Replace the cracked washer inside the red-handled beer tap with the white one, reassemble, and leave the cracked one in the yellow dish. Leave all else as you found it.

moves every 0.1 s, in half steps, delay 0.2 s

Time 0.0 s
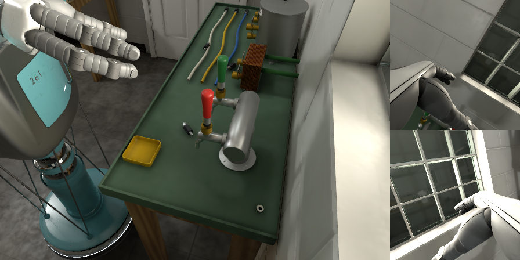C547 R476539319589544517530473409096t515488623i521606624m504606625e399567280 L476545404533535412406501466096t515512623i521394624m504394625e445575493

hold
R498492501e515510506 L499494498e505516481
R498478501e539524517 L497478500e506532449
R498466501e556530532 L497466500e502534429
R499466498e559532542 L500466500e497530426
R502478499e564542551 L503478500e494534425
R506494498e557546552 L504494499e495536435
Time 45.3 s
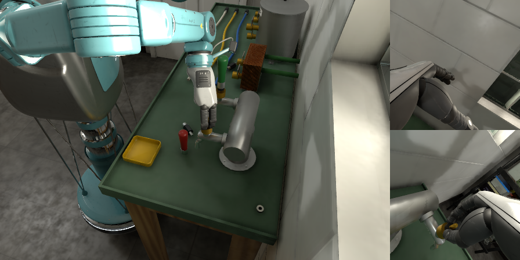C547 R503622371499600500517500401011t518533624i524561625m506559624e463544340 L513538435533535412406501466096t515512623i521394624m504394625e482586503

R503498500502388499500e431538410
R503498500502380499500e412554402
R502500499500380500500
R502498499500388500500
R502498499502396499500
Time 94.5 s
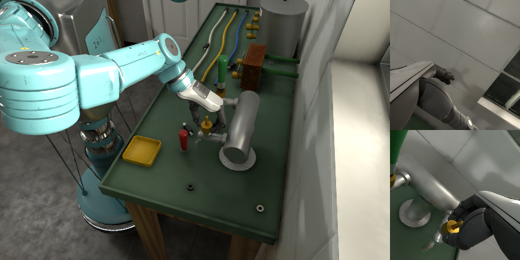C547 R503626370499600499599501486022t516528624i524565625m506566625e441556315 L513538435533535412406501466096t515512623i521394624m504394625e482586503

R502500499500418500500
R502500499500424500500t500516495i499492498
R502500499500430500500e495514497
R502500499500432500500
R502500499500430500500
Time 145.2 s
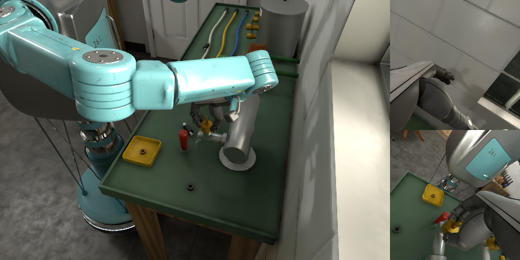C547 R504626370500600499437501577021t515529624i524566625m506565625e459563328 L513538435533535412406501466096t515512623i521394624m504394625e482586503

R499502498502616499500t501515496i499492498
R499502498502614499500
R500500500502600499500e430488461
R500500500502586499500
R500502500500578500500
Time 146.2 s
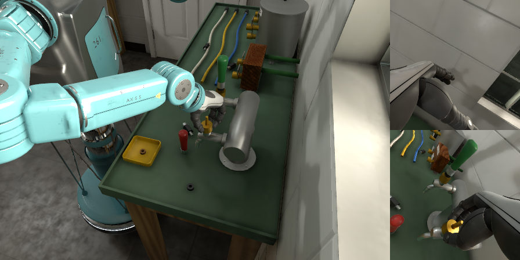C547 R503626370499600500589501546021t514529624i524566625m506565625e431561310 L513538435533535412406501466096t515512623i521394624m504394625e482586503

R500500500500592500500
R500502500500602500500
R500502500500612500500
R501502502500616500500e599490567
R503500500498618501500
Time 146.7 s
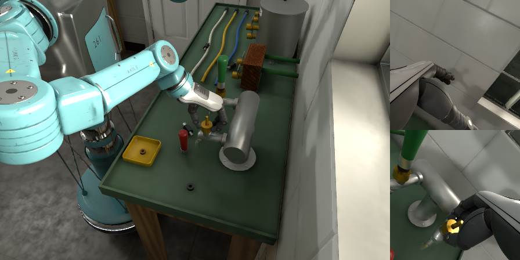C547 R503626370500600501590501456021t514529624i524566625m506565625e444562316 L513538435533535412406501465096t515512623i521394624m504394625e482586503

R502500499498618501500e585502575
R500502500498616501500e573490575
R500502500498616501500e561460580
R500502500498612501500e548444579
R500500500500586500500e529462556
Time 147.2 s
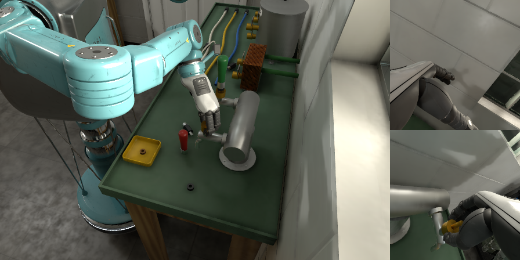C547 R503626371500600500505500400021t514529624i524565625m506565625e465558336 L513538435533535412406501465096t515512623i521394624m504394625e482586503

R500500500500552500500
R500500500500524500500
hold
hold
R500500500500498500500t502512497i499494499m500495499
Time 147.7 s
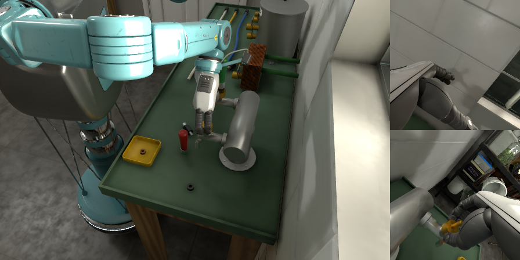C547 R503626371500600500470500404021t514529624i524565625m506565625e469554344 L513538435533535412406501465096t515512623i521394624m504394625e482586503

R500500500500494500500t501504499i500498499m500498499
R500500500500486500500t500499500i500501500m500501500
R502502499500472500500t500499500i500501500m500501500e493490491
R502502499502436499500t499498500i500502500m500502500
R500500497500402500500t499498500i500502500m500503500e468478459
R499498498500388500500t499497500i500503500m500503500
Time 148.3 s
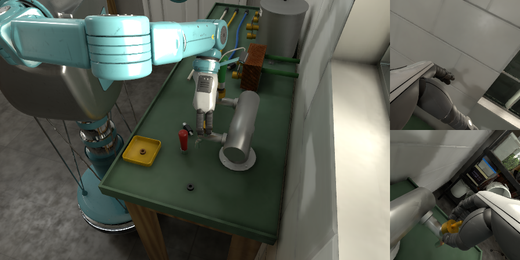C547 R504627371500600500496500400025t515527624i524567625m506567626e467552341 L513538435533535412406501465096t515512623i521394624m504394625e482586503

R500500500500384500500i500501500m500502500
R500500500500384500500
R500500500501384502500t500499500e414526415
R499500498501384502500t501499500i500501500m500501500e402546412
R500500497502386499500
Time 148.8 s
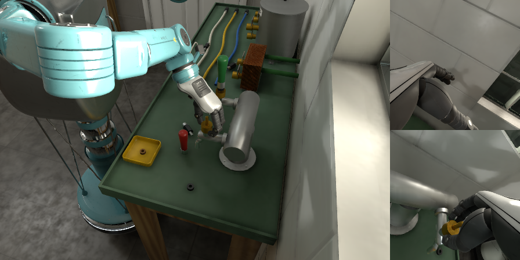C547 R503627371499600500580500440030t514524624i524569625m506570625e450552322 L513538435533535412406501466096t515512623i521394624m504394625e482586503

R500498497502398499500
R499502498502410499500
R502502499502418499500e468500485 Le502500499
R503500498500426500500
R503498498500430500500e499506498
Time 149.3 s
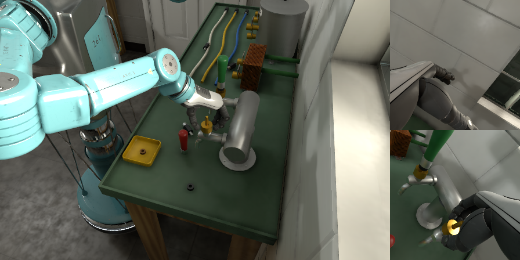C547 R503627370499600500595501531032t515523624i524570625m506571626e432558311 L513538435533535412406501465096t515512623i521394624m504394625e482586503

R502498499500432500500
R500500500500428500500
R501500502500424500500
R501500502500420500500
R498500501500408500500
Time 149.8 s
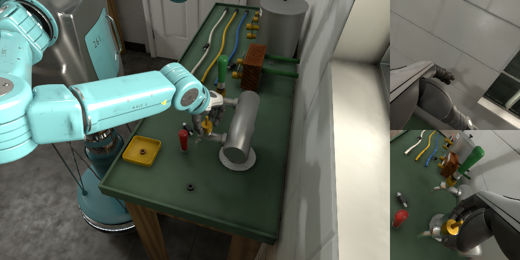C547 R503627370499600499556501583032t515523624i524570625m506571626e436560312 L513538435533535412406501465096t515512623i521394624m504394625e482586503

R498500501500394500500
R501500502500386500500
R501500502500382500500e586506567
R498502501500382500500
R498500501500384500500e573500575
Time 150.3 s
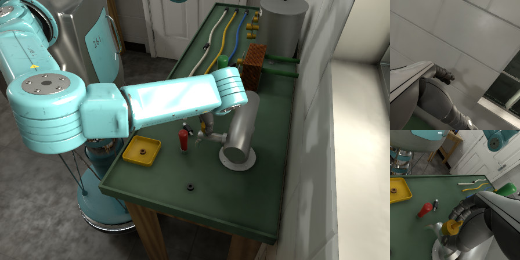C547 R504626370500600500467500595032t515523624i524570625m506571626e454564323 L513538435533535412406501465096t515512623i521394624m504394625e482586503

R500500500497384500500
R502500499497384500500e549492568
R502502499497408500500
R502500499497442500500
R500500497497470500500
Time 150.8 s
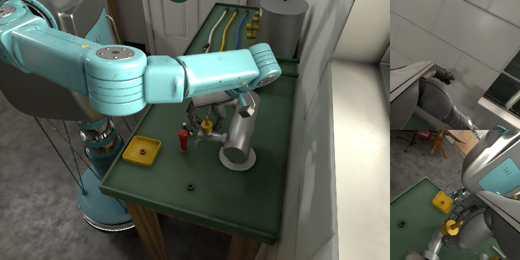C547 R503627371500600501401500512032t515523624i524570625m506571626e468564341 L513538435533535412406501465096t515512623i521394624m504394625e482586503

hold
hold
R500500500t500501500i500499500m500498500
R500500500500502500500t500505500i500496500m500495500
R500500500500504500500m500495500
R500500500500508500500t500504500i500496500m501495500
